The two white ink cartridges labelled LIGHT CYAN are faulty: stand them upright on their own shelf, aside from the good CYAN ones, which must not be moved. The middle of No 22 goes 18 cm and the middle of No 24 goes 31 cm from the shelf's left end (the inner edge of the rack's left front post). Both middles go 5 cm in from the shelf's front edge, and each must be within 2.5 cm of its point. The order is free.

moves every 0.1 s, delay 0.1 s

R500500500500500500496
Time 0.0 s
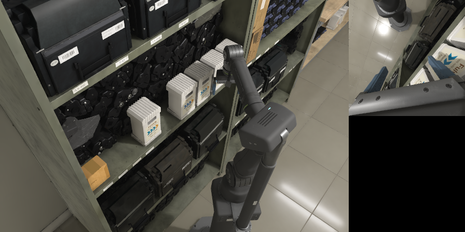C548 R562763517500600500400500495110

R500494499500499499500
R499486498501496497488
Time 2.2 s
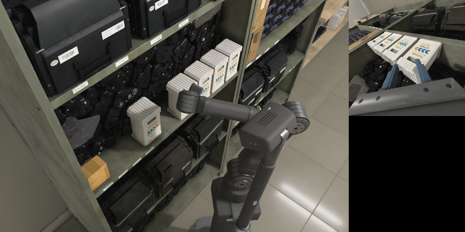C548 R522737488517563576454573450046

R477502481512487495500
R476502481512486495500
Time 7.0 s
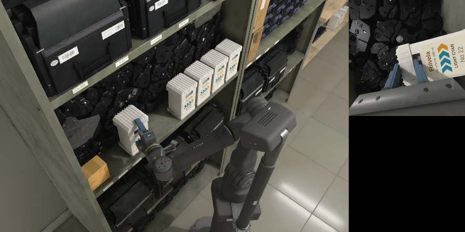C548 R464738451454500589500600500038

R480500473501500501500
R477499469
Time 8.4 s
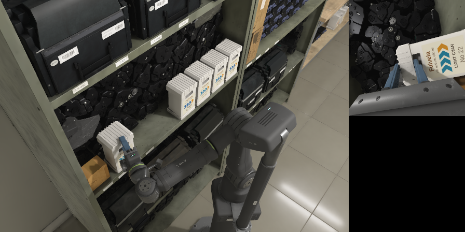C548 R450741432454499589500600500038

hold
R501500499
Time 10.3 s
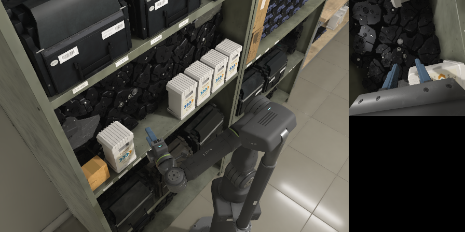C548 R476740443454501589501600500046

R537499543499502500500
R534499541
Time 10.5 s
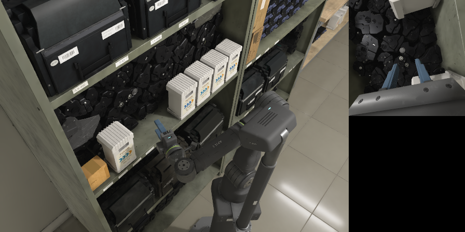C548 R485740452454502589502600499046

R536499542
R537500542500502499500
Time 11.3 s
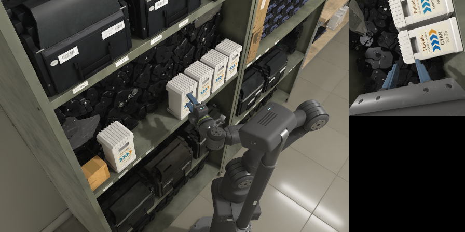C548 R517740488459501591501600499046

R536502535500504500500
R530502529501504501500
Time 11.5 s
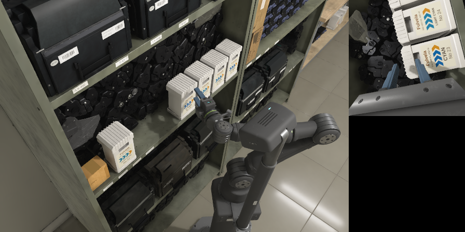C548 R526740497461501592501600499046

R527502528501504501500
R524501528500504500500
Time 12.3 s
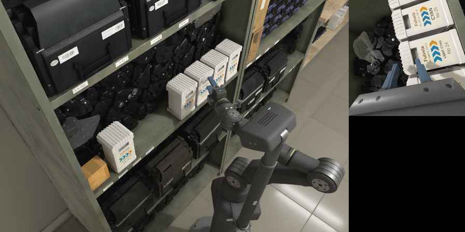C548 R540742515469500595500600500046

hold
R499500502
R497500507
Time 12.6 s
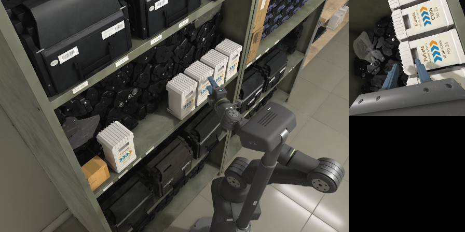C548 R540742515469500595500600500046

R496500512
R495500516
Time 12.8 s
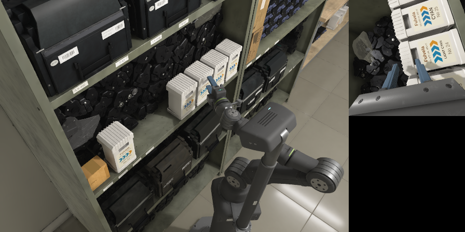C548 R539742515469500595500600500046

R494500517
R495500516
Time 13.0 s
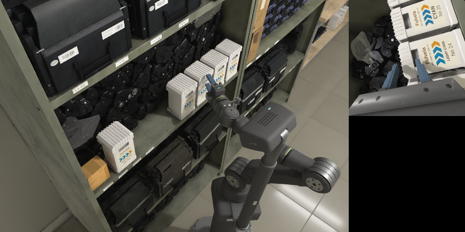C548 R538742519469500595500600500046

R496500513
hold
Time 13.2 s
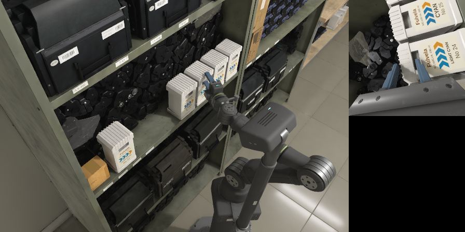C548 R537742523470500595500600500046

R499500502
R500500500
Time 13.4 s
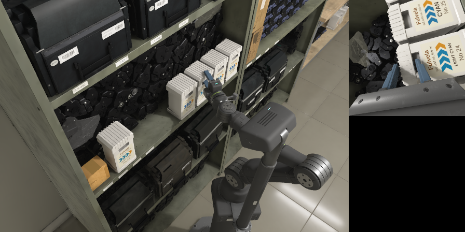C548 R536742525470500595500600500046

R500500500500500500460
R500500499500500500460
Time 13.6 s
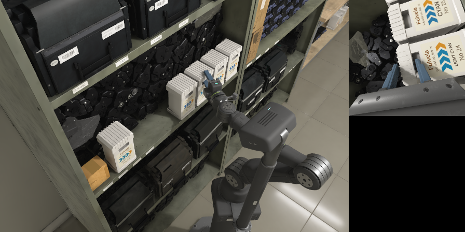C548 R536742525469500595500600500046

R500501500500500500460
hold
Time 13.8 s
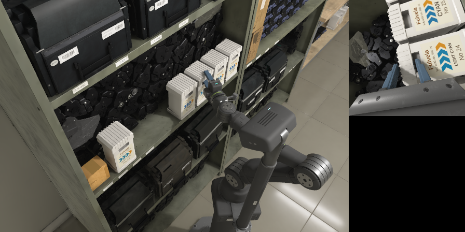C548 R536742525469500595500600500040

R500501500499500500490
R500501500499500500490
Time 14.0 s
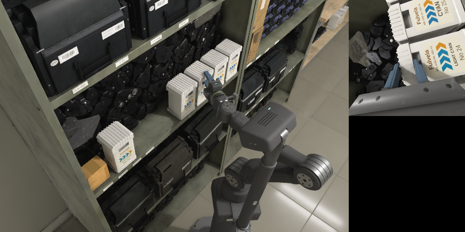C548 R536742525469500595500600500038

R500499500500500500490
R500492500
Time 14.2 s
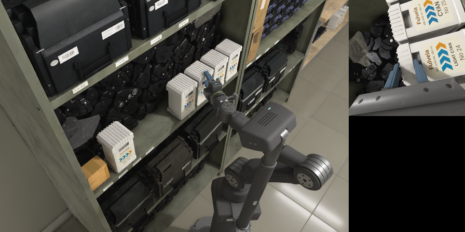C548 R536742525469500595500600500038

R500487500
R500490500500500500500
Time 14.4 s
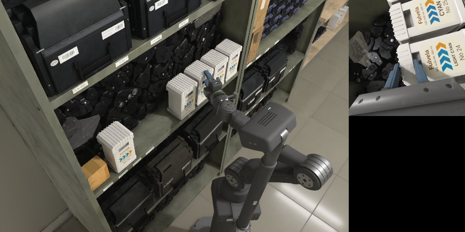C548 R536740525469500595500600500038

R500496500
hold
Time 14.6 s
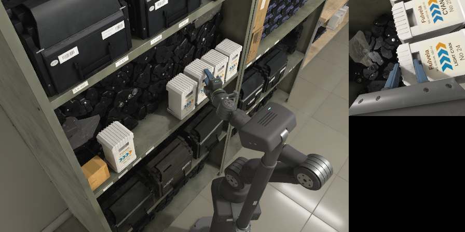C548 R536738525469501595501600499038

R500499500501500501500
hold
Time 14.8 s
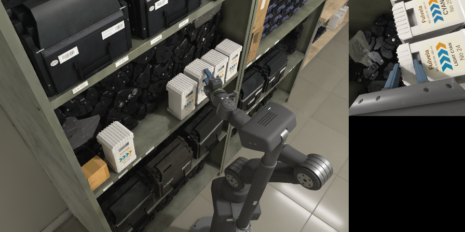C548 R536738525469501595500600500038

hold
R500490500
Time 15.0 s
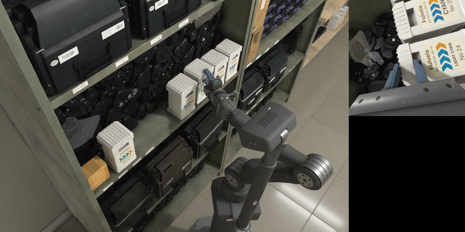C548 R536738525469500595500600500038

R501479500
R501466500
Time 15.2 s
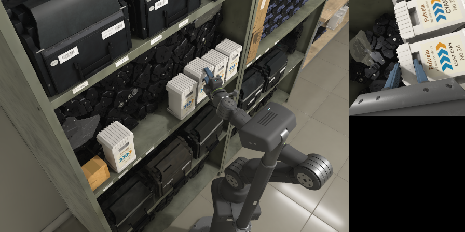C548 R536735525469500595500600500038

R500454500
R500448500
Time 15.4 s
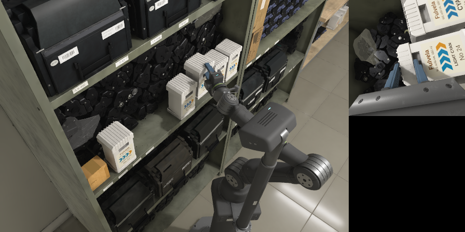C548 R536730525469500595500600500038

R500445500
R501443500
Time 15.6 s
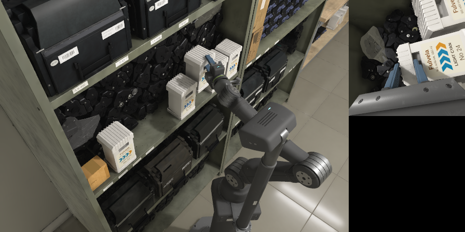C548 R536716525469501595500600499038

R500444500
R499450498
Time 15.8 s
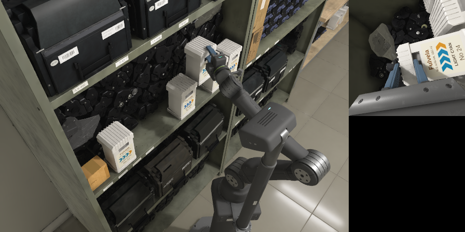C548 R536707525469501595500600499038

R497458496
R491470490
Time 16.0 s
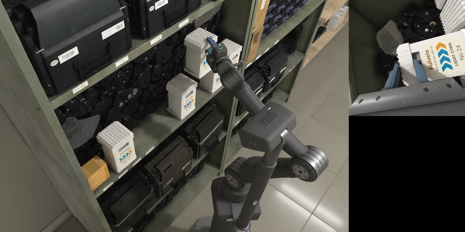C548 R536693524469501595500600499038

R485484484
R478493477
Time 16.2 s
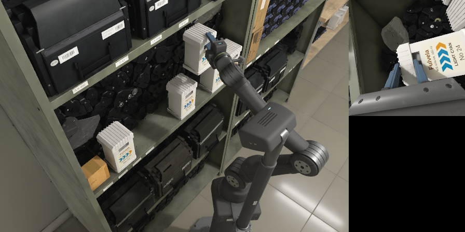C548 R533688522470501595500600500038

R474499472
R471501469
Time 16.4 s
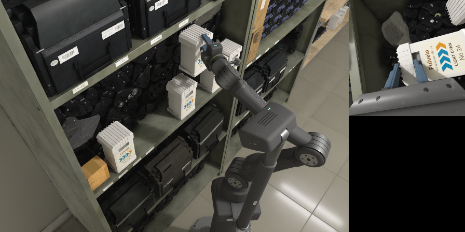C548 R530687518470501595500600500038

R469502467
R467502465
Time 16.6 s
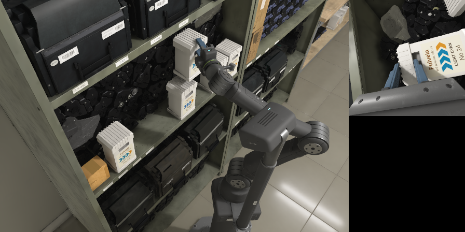C548 R522687509470500595500600500038

R465502461
R463503460
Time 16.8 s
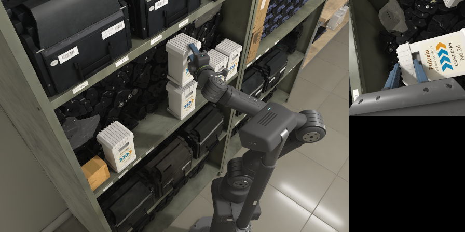C548 R515688501470500595500600500038

R462503460
R462505460
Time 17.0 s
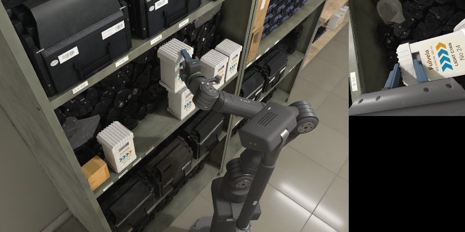C548 R507688492470500595500600500038

R462508460
R465514463
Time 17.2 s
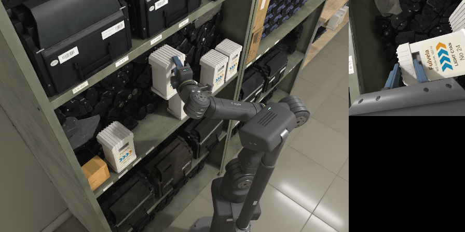C548 R501689486469500595500600500038

R469525468
R473536472
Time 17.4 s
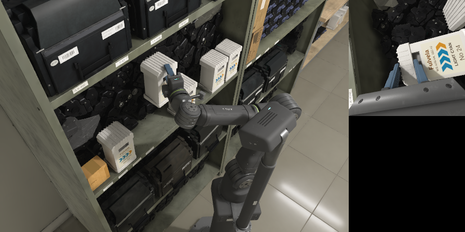C548 R493692477470500595500600500038

R477542476
R479544478
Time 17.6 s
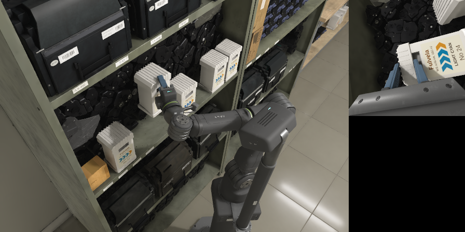C548 R486702469469500595500600500038

R479545478
R481544479
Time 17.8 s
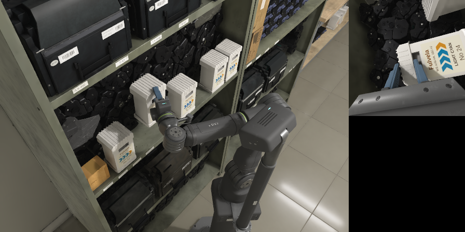C548 R481712465469500595500600500038

R483540481
R487532486
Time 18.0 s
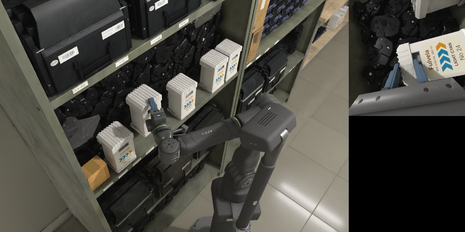C548 R477721460469500595500600500038

R491524491
R495518494
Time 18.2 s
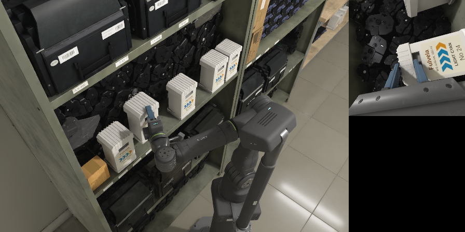C548 R474728457469500595500600500038

R496517496
R497517497
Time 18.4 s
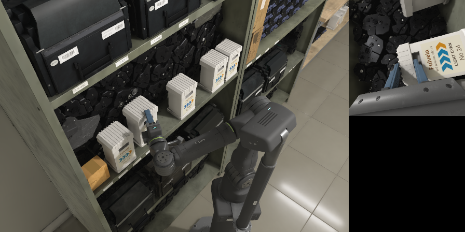C548 R474731456469500595500600500038

R497517497
R498516497
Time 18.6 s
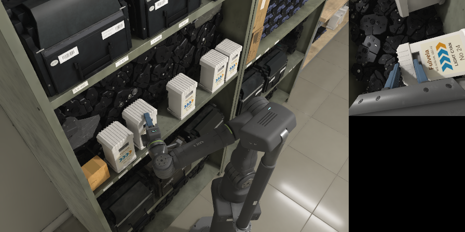C548 R473736455469500595500600500038

R499515498
R499512499
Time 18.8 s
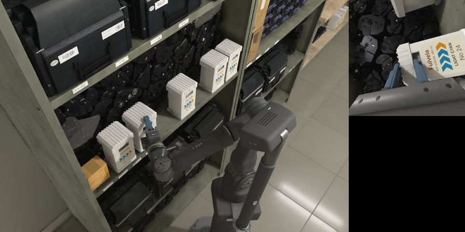C548 R472739455469500595500600500038

R500506500
hold
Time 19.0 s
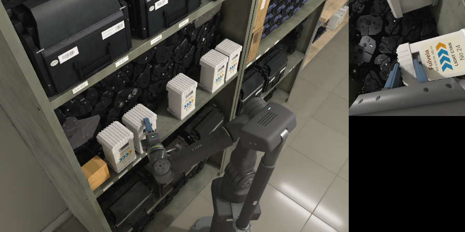C548 R472741455469499595500600501038

hold
R500502501499500500510
R500502501499500500509
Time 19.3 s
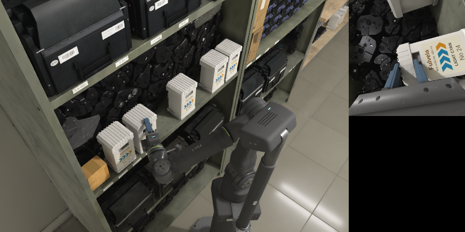C548 R472741454469499595500600501038

hold
hold
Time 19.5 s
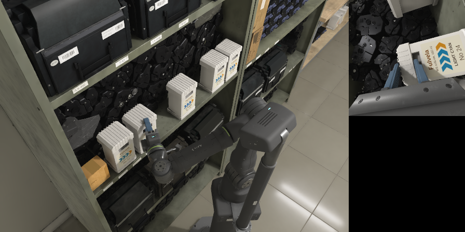C548 R472742455469500595500600500047

R500500499
R502500494
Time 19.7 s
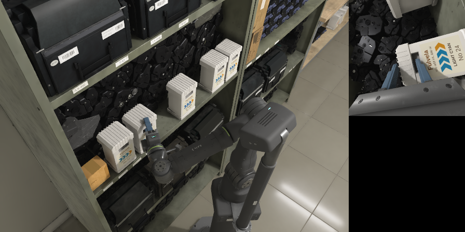C548 R472742455469500595500600500048

R504500487
R508499477
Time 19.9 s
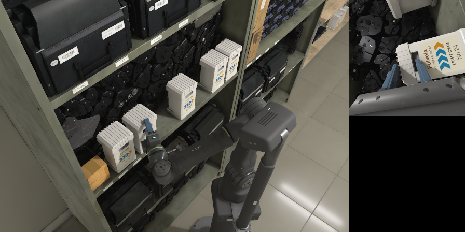C548 R472742454469500595500600500047

R511499467
R512500463
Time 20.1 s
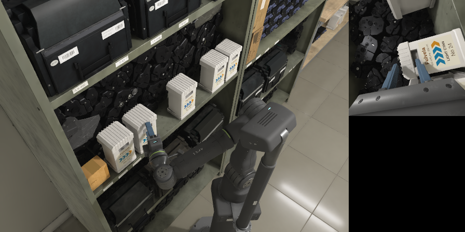C548 R475742447469500595500600500047

R512501463
R510500470
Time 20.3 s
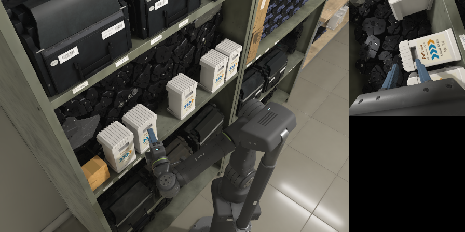C548 R477742438469500595500600500047

R507500480
R503500489
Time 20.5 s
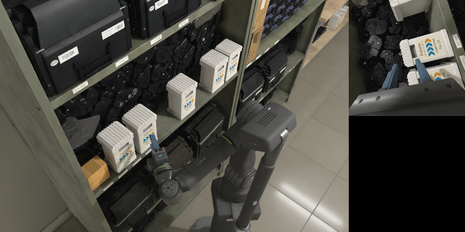C548 R479742433469500595500600500047

R501500496
hold
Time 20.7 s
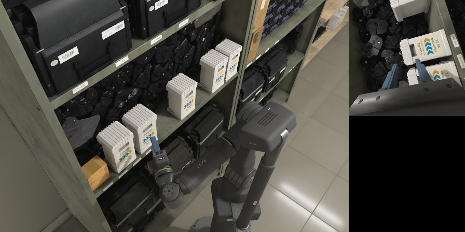C548 R480742431469500595500600500047

hold
hold
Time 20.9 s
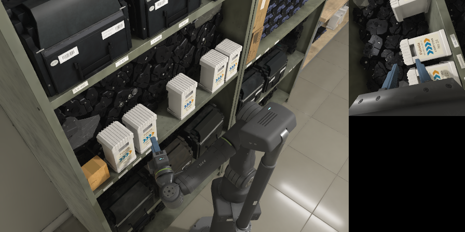C548 R480742431469500595500600500047

hold
hold
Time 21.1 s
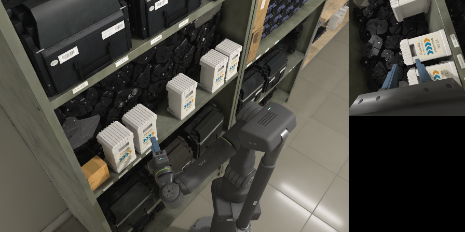C548 R480742431469500595500600500047

hold
hold
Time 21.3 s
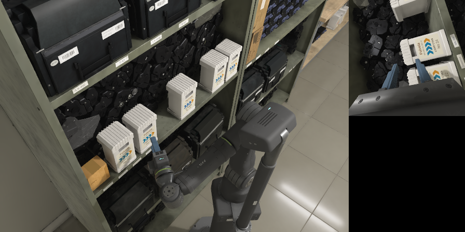C548 R480742431469500595500600500047

hold
hold
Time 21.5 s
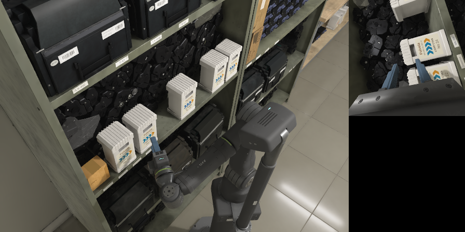C548 R480742431469500595500600500047

done
